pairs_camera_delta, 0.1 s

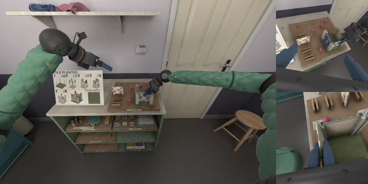R 52 12 767, -68 59 45, -1 -61 79, 8. L -194 -138 524, 41 15 90, 84 31 -44, 110. Base. Camera 621, 0 -79 -61

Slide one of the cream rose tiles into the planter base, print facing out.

R: position x=+0 y=+11 z=+9 rotation rx=+0.0 ry=+0.0 rz=+0.1 grip=-7 | L: position x=+0 y=+0 z=+0 | base forward=+0 left=+0 turn_left=+0.0
